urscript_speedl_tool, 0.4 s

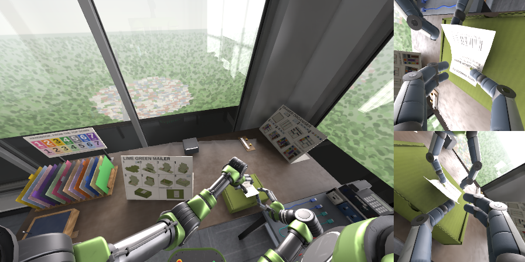R 355 771 303, -30 34 89, 47 -76 44, 15, tips 0 -17 146, 12 15 146, -12 15 146. L 299 786 361, 66 74 13, -69 67 -28, 39, tips 0 29 145, 12 -28 147, -12 -28 146. Base. Camera 896, 0 69 73, 100 0 0

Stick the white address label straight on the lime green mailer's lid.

speedl(in_tool([-0.007, 0.005, -0.001, -0.02, -0.03, 0.02]), a=5) # right
rq_move(224) # right
set_thumb([0.000, 0.000, 0.000]) # right
set_index([0.000, 0.000, 0.000]) # right
set_middle([0.000, 0.000, 0.000]) # right
speedl(in_tool([0.000, 0.000, 0.000, 0.00, 0.00, 0.00]), a=5) # left
rq_move(141) # left
set_thumb([0.000, 0.000, 0.000]) # left
set_index([0.000, 0.000, 0.000]) # left
set_middle([0.000, 0.000, 0.000]) # left
set_base([0.000, 0.000, 0.000])
